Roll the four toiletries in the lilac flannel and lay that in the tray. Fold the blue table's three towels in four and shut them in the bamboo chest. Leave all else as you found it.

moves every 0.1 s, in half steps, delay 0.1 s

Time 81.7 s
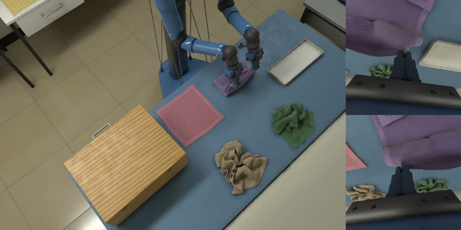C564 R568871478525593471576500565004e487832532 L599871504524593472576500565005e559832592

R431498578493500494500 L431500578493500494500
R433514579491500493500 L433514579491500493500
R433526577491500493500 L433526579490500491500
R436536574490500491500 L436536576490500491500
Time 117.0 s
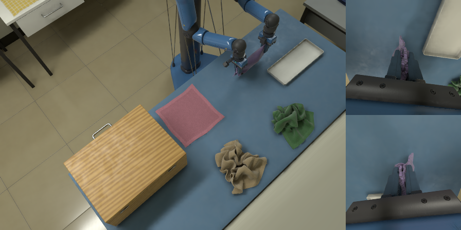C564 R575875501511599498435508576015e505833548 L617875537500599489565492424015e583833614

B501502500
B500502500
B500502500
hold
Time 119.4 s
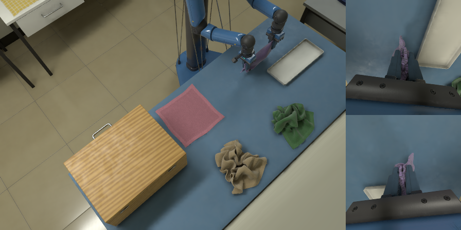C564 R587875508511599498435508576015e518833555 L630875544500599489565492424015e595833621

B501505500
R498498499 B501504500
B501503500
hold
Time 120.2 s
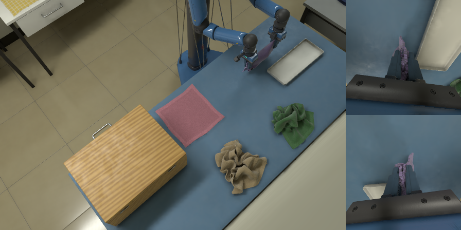C564 R590875509511599498435508576015e521833556 L632875545500599489565492424015e598833622

B501506500
B502507500
B502508500
B502508500
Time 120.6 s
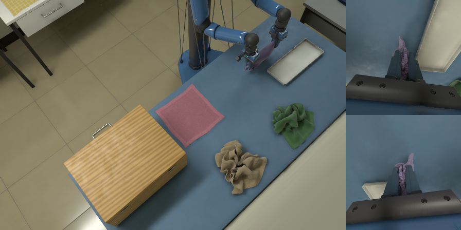C564 R592875510511599498435508576015e523833557 L635875546500599489565492424015e600833623

B502509499
B502509500
B502510500
B503510500
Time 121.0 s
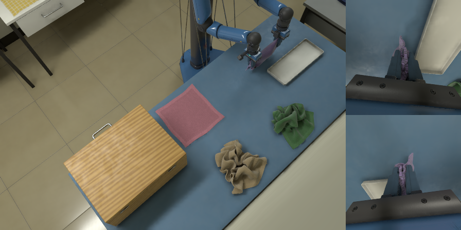C564 R596875512511599498435508576015e526833559 L638875548500599489565492424015e604833625

B503510500
B502509500
B502508500
B502508500
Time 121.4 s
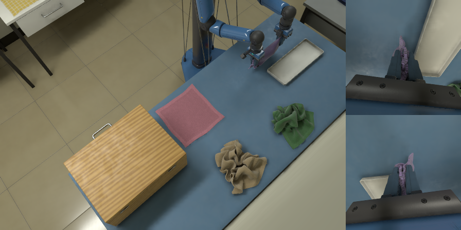C564 R600875514511599498435508576015e530833561 L642875550500599489565492424015e608833627

B502507500
B501506500
B501504500
B500503500
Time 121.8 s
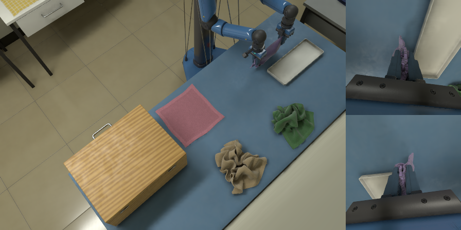C564 R603875515511599498435508576015e533833562 L645875551500599489565492424015e611833628

hold
hold
hold
B501501500
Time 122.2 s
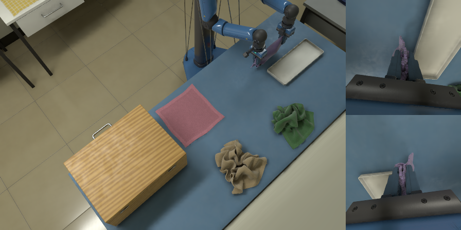C564 R603875516511599498435508576015e534833563 L646875552500599489565492424015e611833629

hold
B501502500
B500502500
B500503500
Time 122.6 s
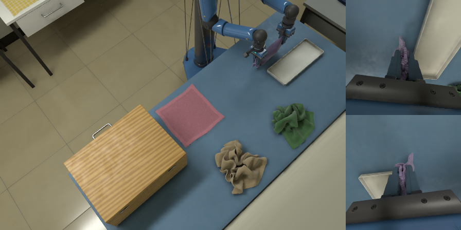C564 R604875516511599498435508576015e534833563 L646875552500599489565492424015e612833629

B501503500
B501503500
B501503500
B501503500
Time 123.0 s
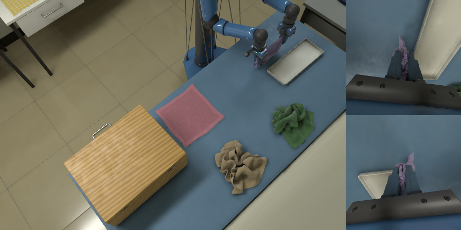C564 R605875517511599498435508576015e535833564 L647875553500599489565492424015e613833629

B501504500
B501504500
B501505500
B501505500
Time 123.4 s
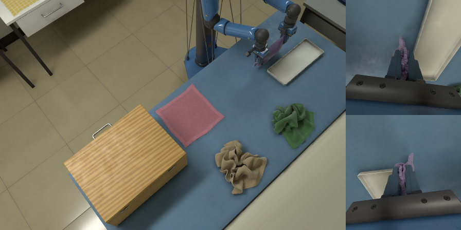C564 R606875517511599498435508576015e537833564 L649875553500599489565492424015e615833630

B501505500
B501505500
B501505500
B501505500
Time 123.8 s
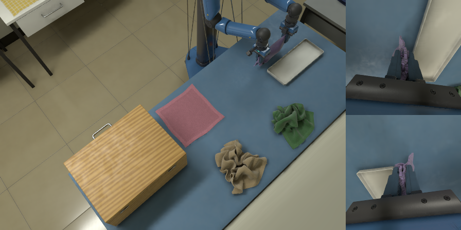C564 R608875518511599498435508576015e539833566 L651875554500599489565492424015e617833631

B501505500
B501505500
B502505500
B502505500
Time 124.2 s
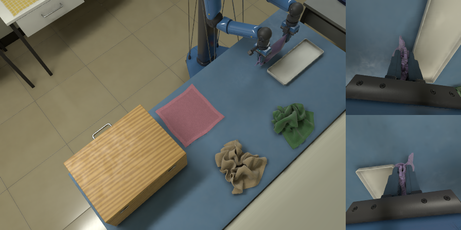C564 R610875519511599498435508576015e541833567 L653875556500599489565492424015e619833632

B501505500
B501505500
B501505500
B501505500
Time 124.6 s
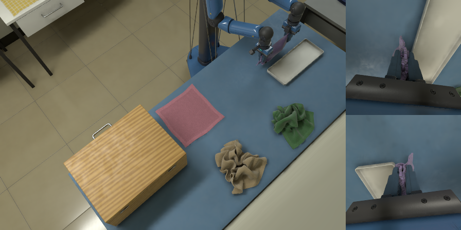C564 R612875520511599498435508576015e543833568 L655875556500599489565492424015e621833633

B501505500
B501504500
B501504500
B501504500
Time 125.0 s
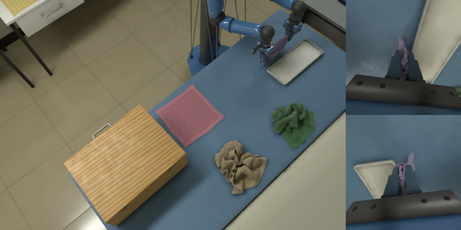C564 R614875521511599498435508576015e545833569 L657875558500599489565492424015e622833634

B501504500
B501503500
B501502500
B500502500
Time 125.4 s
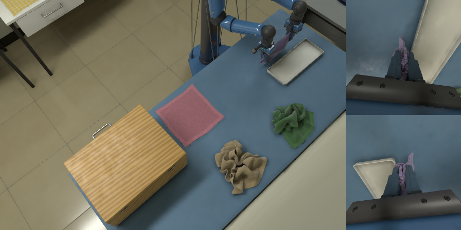C564 R616875522511599498435508576015e546833569 L658875558500599489565492424015e624833635

B500502500
B501502500
hold
B500501500
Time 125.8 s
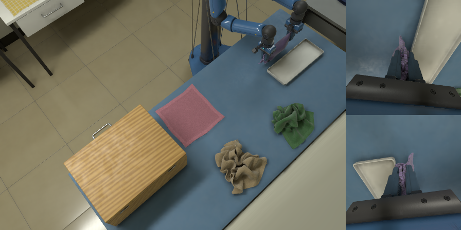C564 R616875522511599498435508576015e547833570 L659875559500599489565492424015e625833635

hold
hold
B500501500
B501503500
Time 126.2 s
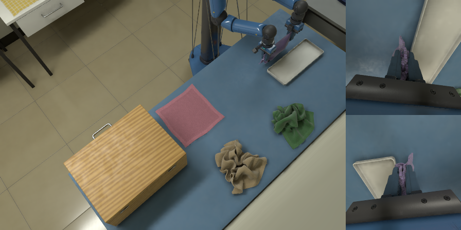C564 R617875523511599498435508576015e547833570 L659875559500599489565492424015e625833636

B502506500
B502507500
B502508500
B502509500
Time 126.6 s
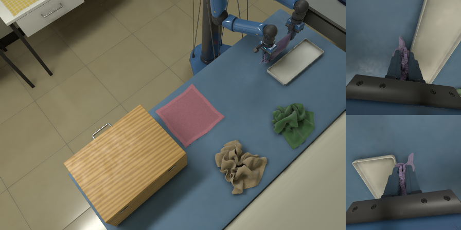C564 R619875523511599498435508576015e549833571 L661875560500599489565492424015e627833636

B502510500
B502509500
B502508500
B502507500
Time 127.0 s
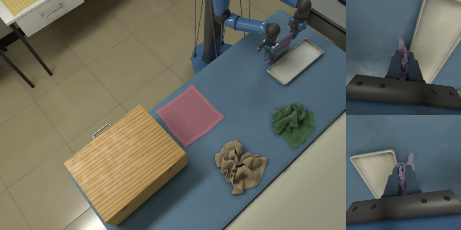C564 R622875526511599498435508576015e553833573 L665875562500599489565492424015e631833638

B501506500
B501504500
B501502500
hold
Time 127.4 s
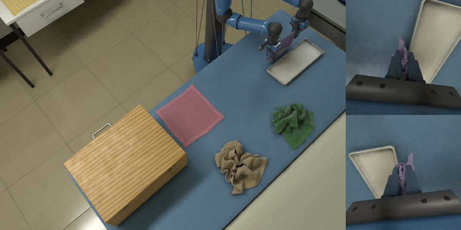C564 R625875527511599498435508576015e555833574 L667875563500599489565492424015e633833640

hold
R527498478497500497500 L527496478497500497500
R555494459495500496500 L555494457495500495500
R566492450495500496500 L568494450495500495500
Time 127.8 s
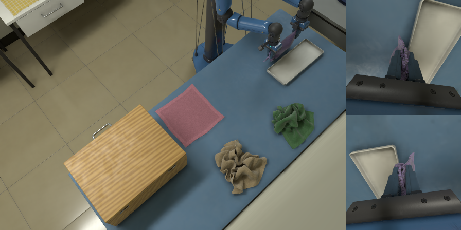C564 R627875525512599497435510576015e557833573 L669875561501599488564490424015e634833638

R566494448493500494500 L568494450493500494500
R564494449493500494500 L564494449493500494500
R559494452493500494500 L561494453493500494500
R556496453492500492500 L556494453491500493500
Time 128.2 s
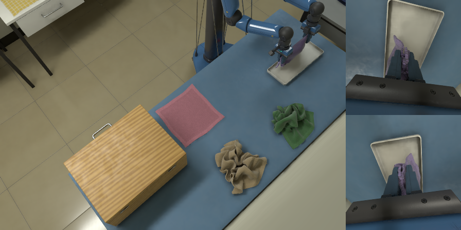C564 R642874514514599493436514575015e569830564 L684874550504599485564485424015e642830627

R555498453491500493500 L555496453491500493500
R555500451493500494500 L555500453493498494500
R555502451493500494500 L555502453493500494500
R550504456493500494500 L550504456493500494500
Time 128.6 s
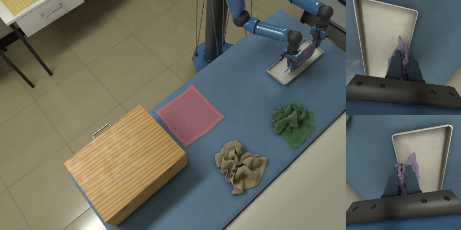C564 R654874503519598489437521574015e579825557 L696874539508598480563479426015e649825618

R542506462493500494500 L542506462493500494500
R528510473 L530510473
R517512482 L519512483
R508516492 L508514492
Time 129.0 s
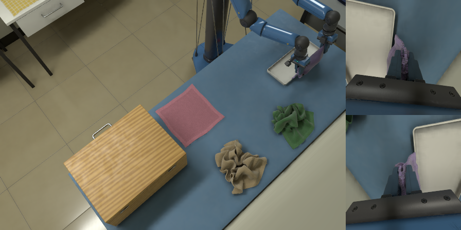C564 R663876495522596485437525574015e586819551 L706876531511596476562475426015e654820611

R500516500 L500516500
R491516510502500501500 L491516510501500502500
R485514517503500503500 L484514519503500503500
R480512521505500505500 L481512524505500504500
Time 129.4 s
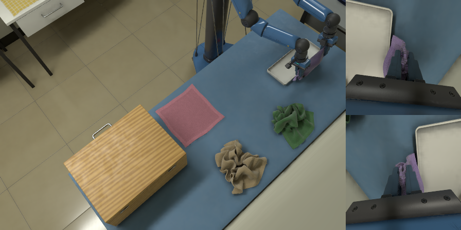C564 R664880494522597486437525574015e587819551 L706880530511597477563475426015e655820610

R477512525505500505500 L479514525505500505500
R476516527507500506500 L478514527507500506500
R476518529510500507500 L476516529510500507500
R476518527510500509500 L476518527512500510500
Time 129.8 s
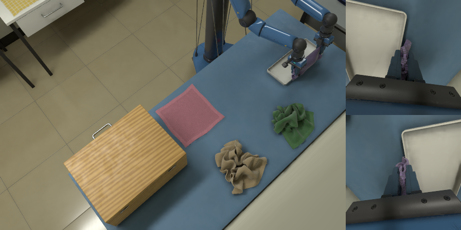C564 R659883500518598490436519575015e584821553 L702883536507598481563481425015e653822613

R476518527510500509500 L478520527512500510500
R478520527512500510500 L478520527510500509500
R479520525512500510500 L478520527510500509500
R479518523510500509500 L479518525511498511500
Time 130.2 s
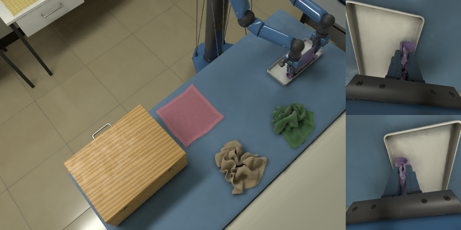C564 R654887505511599498436509576015e583822554 L697887541501599489564491424014e652823615

R477518523510500509500 L479518523511498511500
R479516523512500510500 L482516522512500510500
R482516522512500510500 L482516522512500510500
R482516520511500511500 L482514520513500512500
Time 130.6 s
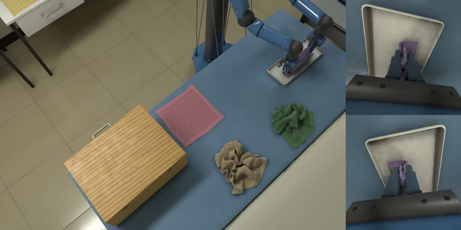C564 R650891511504600506435498576015e583822554 L692891547494600497565502424014e652823615

R483514518511500511500 L482514520513500512500
R489508511 L490508514
hold
hold
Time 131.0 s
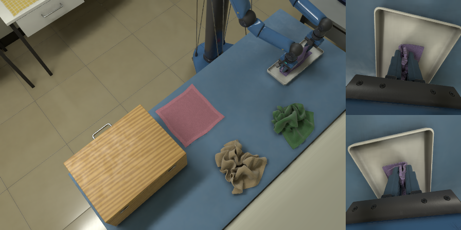C564 R647894514498599513436488576015e584821553 L689894550487599504564511424014e653822614

hold
hold
hold
hold
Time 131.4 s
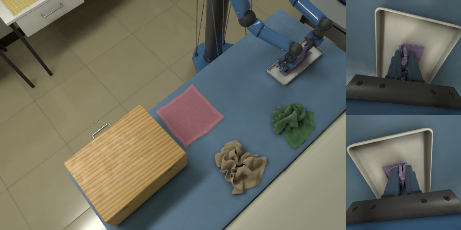C564 R646894514498599513436489576015e584821553 L689894550487599504564511424014e653822614

hold
R500502500 L500502500
R500504500502500501510 L500504500502500501511
R501502498500500500500 L502502499500500500500
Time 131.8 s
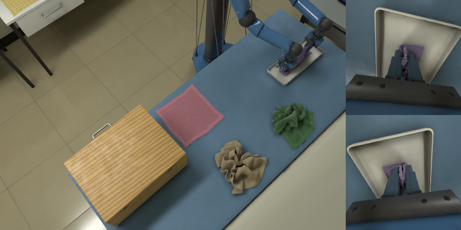C564 R646895514498599513436488576015e584821553 L689895550487599504564511424014e653822613

R501500496496500499535 L502498499498500499536
R501498496497500497500 L502498499497500497500
R502496499497500497540 L502498499497500497538
R501496498497500497534 L502496499497500497500
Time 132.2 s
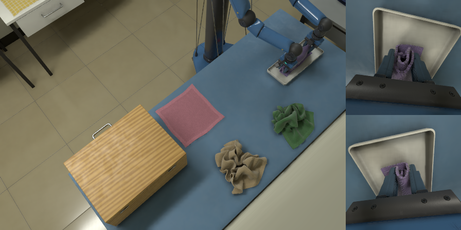C564 R647895514499599512436490576035e584821553 L690895550488599503565510424045e653822614

R499496498497500497539 L502494499497500497529
R499494496497500497500 L502494501497500497500
R499492496497500495500 L504492501496500499500
R494486492501500490500 L510486507491500502500
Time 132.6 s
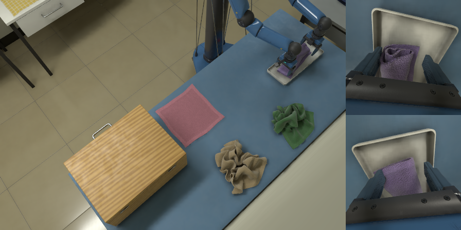C564 R647894513501600509435494576089e582822554 L690894550491600500565506424089e652823615

R485482487504500485500 L515480513486500506500
R481478484507500483500 L516478517483500510500
R481476484507500481500 L516476517483500510500
R479474486512500480500 L517474519482500514500
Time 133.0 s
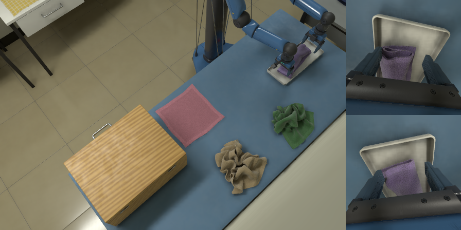C564 R644890511511599512435498576089e577825555 L693890552487599491565502424089e652825620

R477474487516500480500 L519472520483500518500
R478472483518500480500 L519472520482500520500
R477474485517500482500 L517474519484500520500
R486484492511500489500 L511484513490500512500
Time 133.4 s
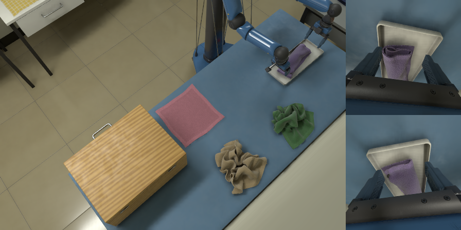C564 R639884507526594522435500576089e570827554 L697884556474594478565499424089e655826625

R494494498 L503494505
hold
hold
R497492510495512503496 L489492503501488496496
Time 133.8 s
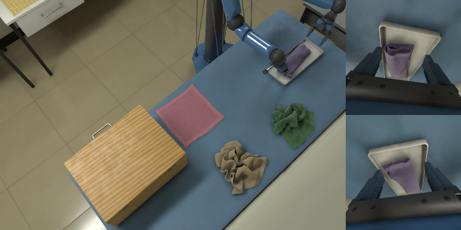C564 R637882506531591527435500576089e569827553 L698882558469592474565500424089e656826626

R493486517491526504492 L479484507502474492492
R488482522489530503500 L473482509501470490500
R487480523489528503489 L473480509501472488489
R487480523489528503500 L475480510501472488500
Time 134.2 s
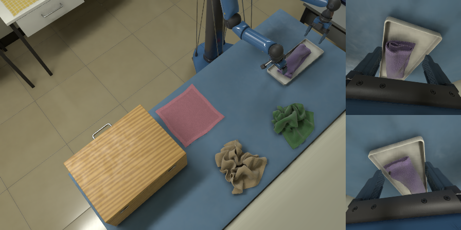C564 R636880509532593517447503585089e565830560 L695880559478593471575497434086e649829631

R490482520489528503496 L477482508501470490496
R491482518491528504500 L477484508503470490500
R490482520491530504496 L475484510503472490497
R487484523489530503500 L474484511501472488500
